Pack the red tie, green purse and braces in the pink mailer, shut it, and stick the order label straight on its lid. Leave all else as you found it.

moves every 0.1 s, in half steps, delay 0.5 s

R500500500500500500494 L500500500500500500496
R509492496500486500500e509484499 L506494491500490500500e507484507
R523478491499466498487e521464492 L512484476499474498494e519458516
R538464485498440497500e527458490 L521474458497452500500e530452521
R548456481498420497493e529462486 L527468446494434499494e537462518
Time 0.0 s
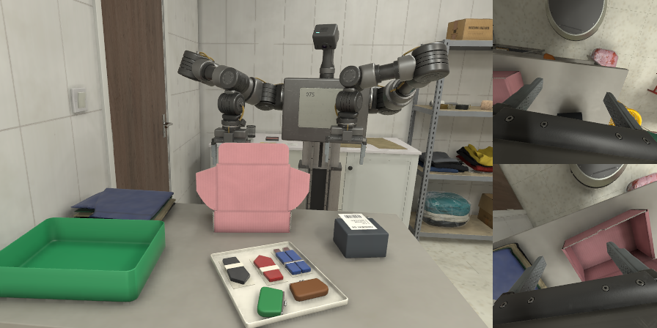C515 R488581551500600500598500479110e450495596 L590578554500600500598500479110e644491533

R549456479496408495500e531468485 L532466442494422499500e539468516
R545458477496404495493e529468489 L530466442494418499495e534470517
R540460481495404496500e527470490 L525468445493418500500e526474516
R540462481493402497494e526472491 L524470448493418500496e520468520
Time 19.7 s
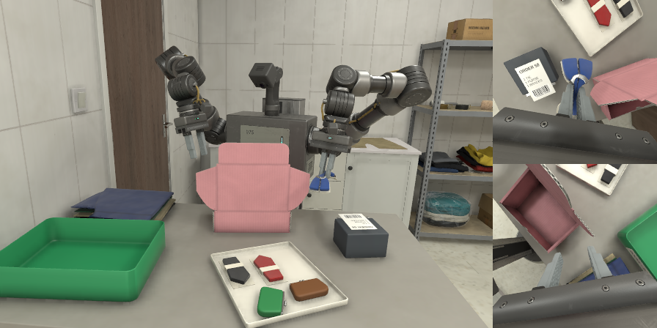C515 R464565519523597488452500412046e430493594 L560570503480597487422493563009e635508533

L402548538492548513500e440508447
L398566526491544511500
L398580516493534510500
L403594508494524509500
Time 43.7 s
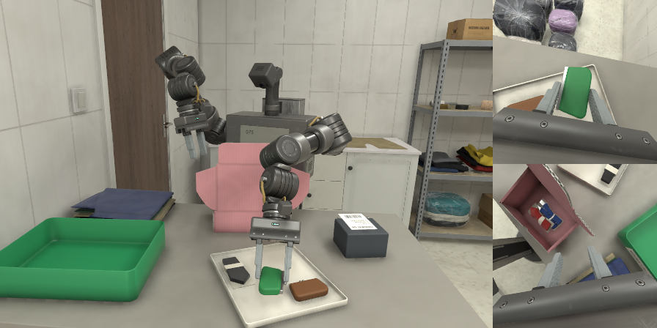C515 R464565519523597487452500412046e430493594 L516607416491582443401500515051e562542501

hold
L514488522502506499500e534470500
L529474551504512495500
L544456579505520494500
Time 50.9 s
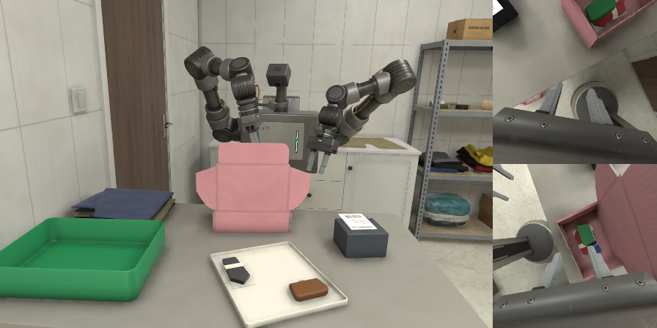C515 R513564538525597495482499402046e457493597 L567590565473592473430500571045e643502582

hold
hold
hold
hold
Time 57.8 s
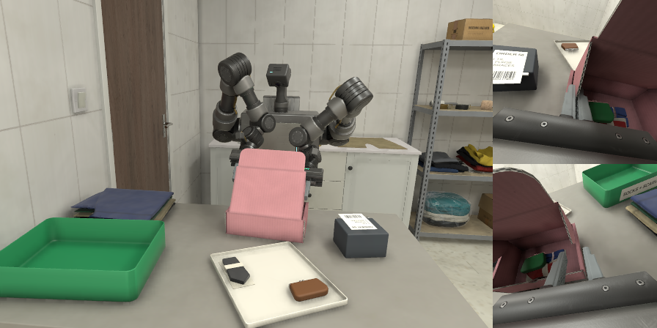C515 R494589540480555419403500524030e483495593 L549597514480542411402499522002e595518560

R491454460524456517500e425514529
R504454460521456515504
R518460463519456513500
R530468466519454513504
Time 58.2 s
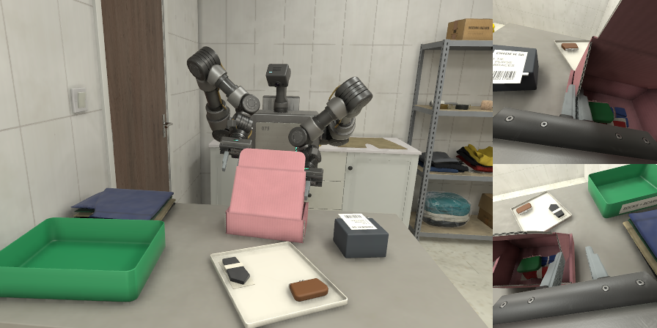C515 R487578533489565425401489505039e447494600 L548597514480542411402499522002e595518560

R541476471518452512500
R549480475515452511505
R555486480514450509500
R563488484515446507503
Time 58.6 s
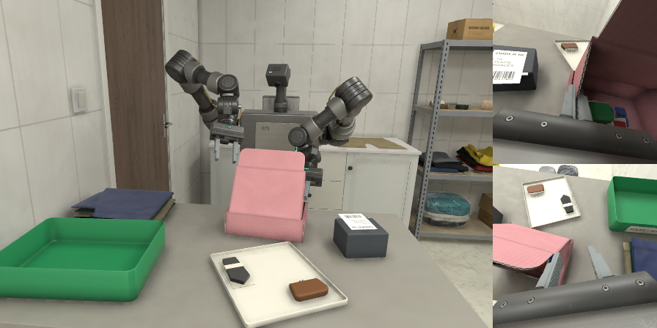C515 R485568525503576435406480472048e436496604 L548597514480542411402499522002e595518560

R578490486514440505500e551504468
R594492484512432503500e567506459
R594492484510438500500e570510460
R581494489508450497500
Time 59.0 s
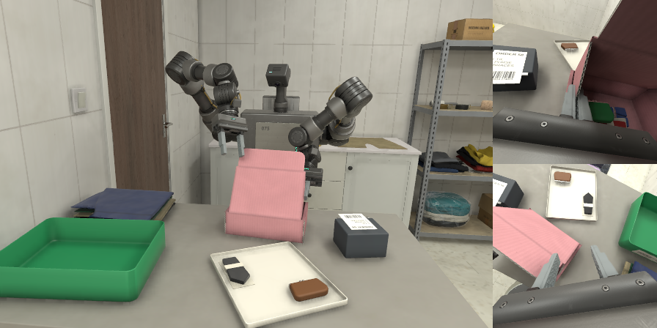C515 R494563519516584449424478439057e441497599 L548597514480542411402499522002e595518560

R552502504503470498500
R528516522502488499500
R511528532504498499500
R506536533506500498500
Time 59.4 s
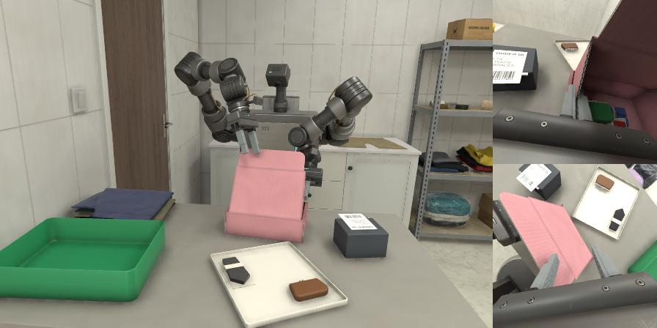C515 R511561516532589469459483410060e454499591 L548597514480542411402499522002e595518560

R504546526508500497500
R504554519509500499500
R499556508509500499500
R497554500507500500500
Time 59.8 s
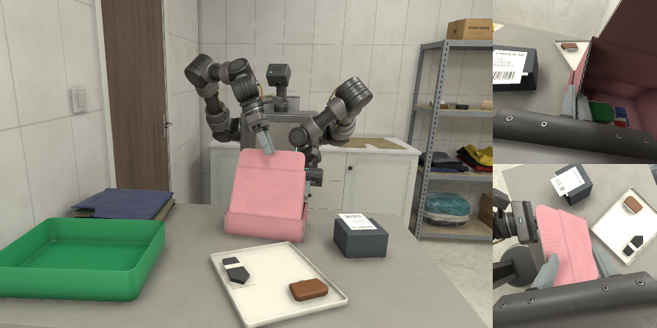C515 R521563518538590478476486404060e457500589 L548597514479542411403499522002e595518560

R495552489513500498500
R493550480520500498500
R490548473531500495500
R491546470540502491500
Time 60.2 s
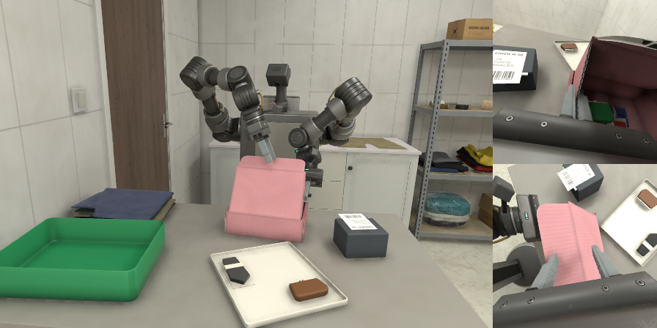C515 R523571523540590483476492403060e454504586 L548598514479541411403499523002e595518560

R492532476530502493500
hold
hold
hold
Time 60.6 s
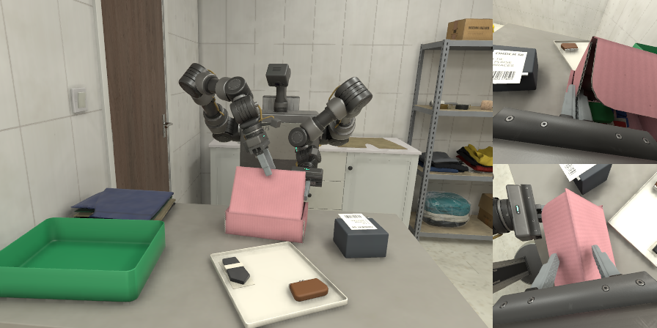C515 R522580521542591494477504403060e457512579 L548597514480541411402499522002e595518560

L498502501503500500518
hold
hold
L500500500
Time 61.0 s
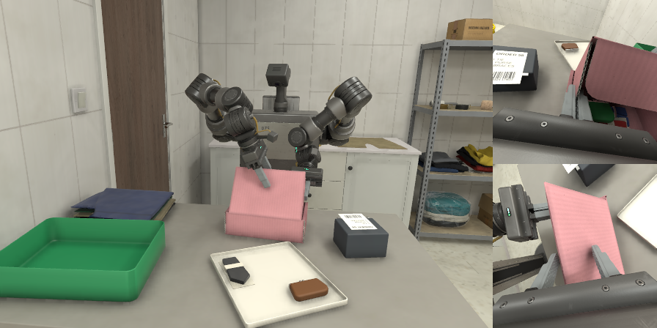C515 R521584517546588509477522405060e461517575 L548598514480541411402500522002e595518560

L504498512e485484511
L508494536e442458536
L520488552503502500500e445444550
L545480552507502503500
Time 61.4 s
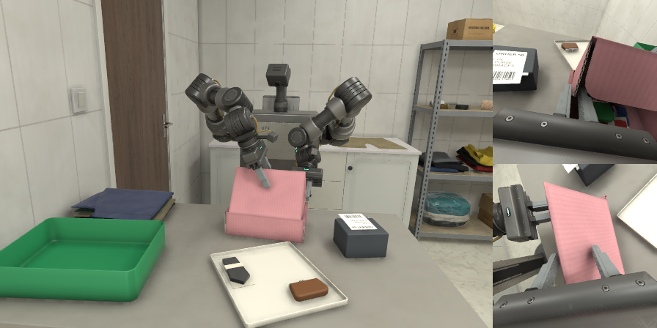C515 R521585517546588509477522405060e461517575 L548598514480542411402500522020e595518560

L560480528514504505497e610466509
R502506499498500501500 L551484488519506506500e694500489
R500508497498498501500 L537486459521508505500
R500508497497498502500 L529482447521510505500
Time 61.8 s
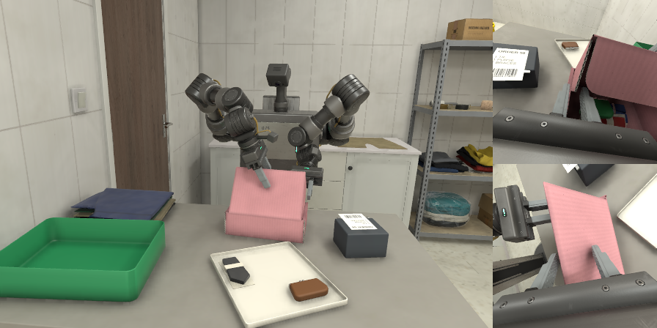C515 R521585517546589509477522405060e461517575 L550597519479542412403499522020e587511566

R498512501492500503500 L514484433530514508500
R499516508484500504500 L493484411543518511496
R499520513479500505500 L469490399551520513500e539544489
R499520513478500504500 L446498401557522514500e471532469
